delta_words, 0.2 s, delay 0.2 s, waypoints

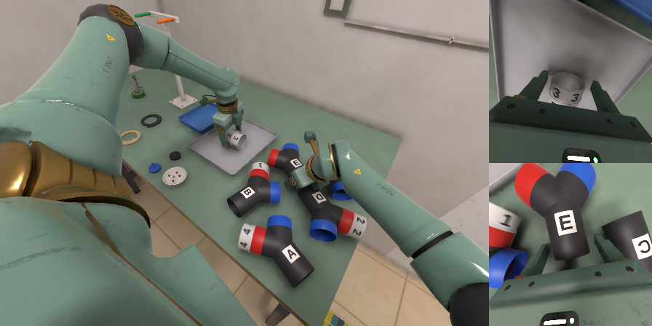R 174 480 389, -7 87 49, 90 -16 41, 86. L -48 471 578, 5 100 6, 54 -8 84, 82. Camera 508, 0 73 68, 100 0 0

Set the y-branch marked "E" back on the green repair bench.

R up 6 near 2 tipaway 0 L left 1 up 3 near 1 cw 1
